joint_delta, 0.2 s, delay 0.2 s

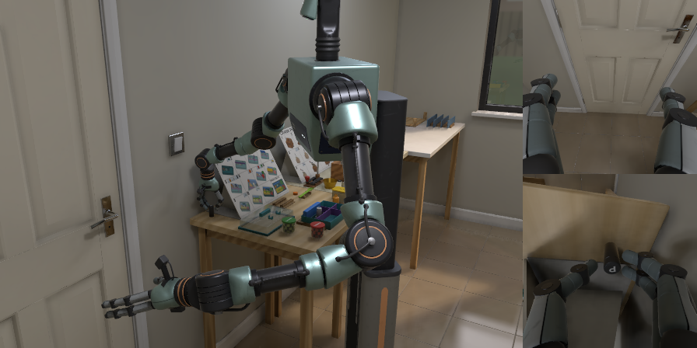R joints 16 43 39 32 -65 0, 369 -684 898, -7 -20 -98, 87 -50 4, 31, tips 0 -25 146, 12 24 147, -12 24 147. L joints -6 36 88 105 -39 9, 560 312 1082, 75 -58 -32, -62 -78 -4, 126, tips 0 75 145, 12 -74 147, -12 -74 147. Torso joints 934. Base. Camera 395 1288 1661, -12 -95 -30, -99 13 -1

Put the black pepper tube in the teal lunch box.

R500500501500500500484t500509500i500491500m500491500
